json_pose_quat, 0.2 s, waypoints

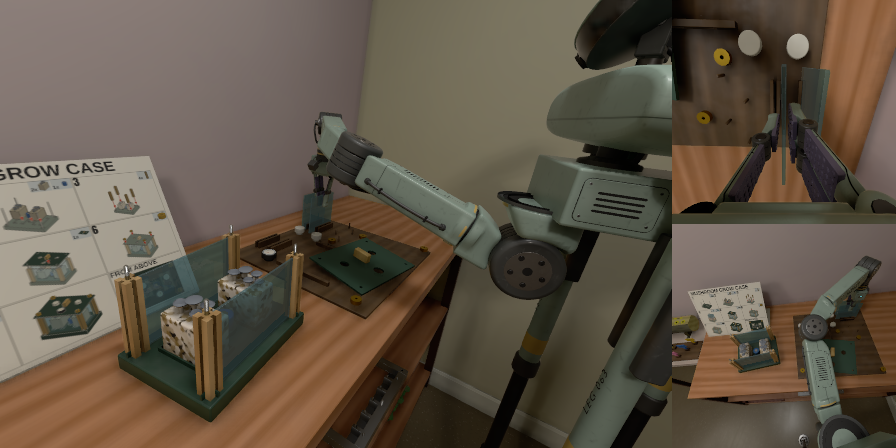R 736 -363 107, 0 0 -100, 97 -23 0, 10. Base. Camera 401 586 395, 27 -90 -34, -94 -32 11
{"arm": {"position": [0.736, -0.363, 0.107], "rotation": [0.000, 0.785, 0.619, 0.000], "gripper": 0.010}, "base": [0.000, 0.000, 0.000]}

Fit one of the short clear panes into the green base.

{"arm": {"gripper": 0.000}}
